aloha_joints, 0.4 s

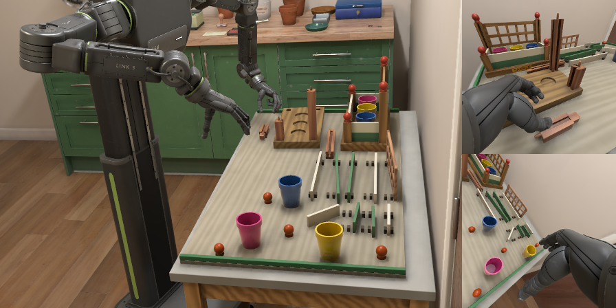R joints 110 75 -123 114 92 -38 -4, 482 -278 372, 0 0 -100, 77 64 0, 81, tips 13 -10 103, 18 89 104, 3 90 105, -11 90 102, -24 88 86. L joints 23 78 -124 72 72 63 56, 173 487 101, 17 -59 -79, -96 -27 -1, 36, tips 13 -15 104, 20 -63 105, 5 -64 105, -8 -34 55, -18 -33 50. Torso joints 904. Base. Camera 1195 -1331 910, -50 75 -43, 85 51 -10
[0.393, 1.353, -2.159, 1.250, 1.259, 1.100, 0.970, 0.45, 0.013, -0.015, 0.104, 0.020, -0.063, 0.105, 0.005, -0.064, 0.105, -0.008, -0.034, 0.055, -0.018, -0.033, 0.050, 1.923, 1.309, -2.155, 1.988, 1.598, -0.664, -0.066, 1.00, 0.013, -0.010, 0.103, 0.018, 0.089, 0.104, 0.003, 0.090, 0.105, -0.011, 0.090, 0.102, -0.024, 0.088, 0.086, 0.904, 0.000, 0.000, 0.000]

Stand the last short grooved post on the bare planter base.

[0.282, 1.246, -2.118, 1.187, 1.365, 1.161, 0.966, 0.45, 0.013, -0.015, 0.104, 0.020, -0.063, 0.105, 0.005, -0.064, 0.105, -0.008, -0.034, 0.055, -0.018, -0.033, 0.050, 1.921, 1.306, -2.155, 1.986, 1.599, -0.662, -0.067, 1.00, 0.013, -0.010, 0.103, 0.018, 0.089, 0.104, 0.003, 0.090, 0.105, -0.011, 0.090, 0.102, -0.024, 0.088, 0.086, 0.904, 0.000, 0.000, 0.000]
